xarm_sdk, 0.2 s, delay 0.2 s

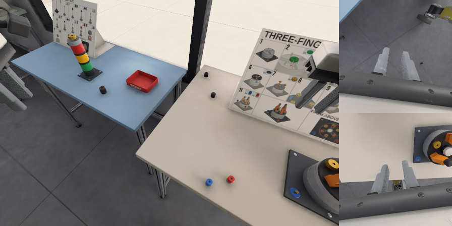R 338 -308 242, 0 1 -100, -37 -93 -1, 28. L 340 312 258, 0 0 -100, -98 -19 0, 26. Base. Head 0 52. Camera 115 0 494, 62 0 -78, 0 -100 0
right.set_servo_cartesian([337.7, -308.3, 242.0, -179.7, 0.1, -21.5])
right.set_gripper_position(220)
left.set_servo_cartesian([339.5, 312.3, 258.2, 179.9, 0.2, -79.2])
left.set_gripper_position(203)
base.move(0.0, 0.0, 0.0)
head.move(-0.1, 51.7)

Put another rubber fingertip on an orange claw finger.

right.set_servo_cartesian([337.7, -308.2, 242.0, -179.7, 0.1, -21.4])
left.set_servo_cartesian([339.4, 312.2, 258.3, 180.0, 0.2, -79.2])
base.move(0.0, 0.0, -14.8)
